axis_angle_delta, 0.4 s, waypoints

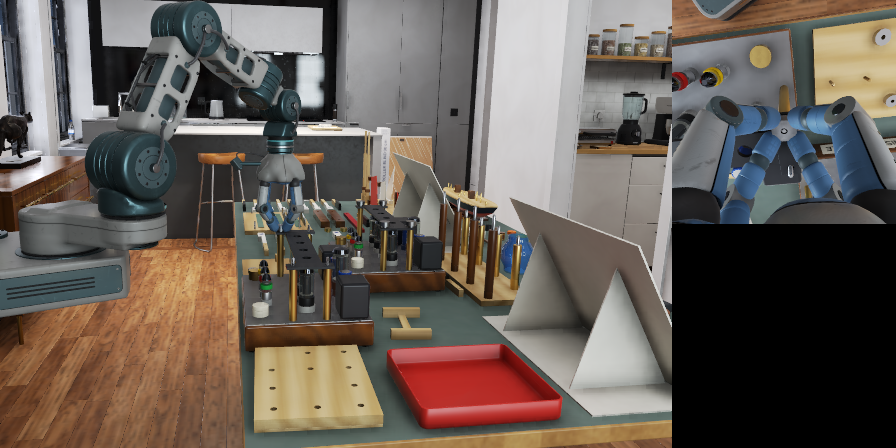R 517 10 179, 1 0 -100, 97 26 1, 17, tips 0 -18 156, 18 0 157, 0 18 157, -18 0 156. Base. Camera -113 -1197 470, 53 82 -21, 84 -54 2

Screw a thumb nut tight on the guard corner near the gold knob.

position: 0.0 0.0 0.1; rotation: 0.00 0.01 -1.00 52.0; gripper: 0.3; thumb: 0.0 2.0 -1.2; index: -3.2 0.0 -2.2; middle: 0.0 -3.4 -2.3; ring: 3.1 0.0 -2.1
base: 0.0 0.0 0.0
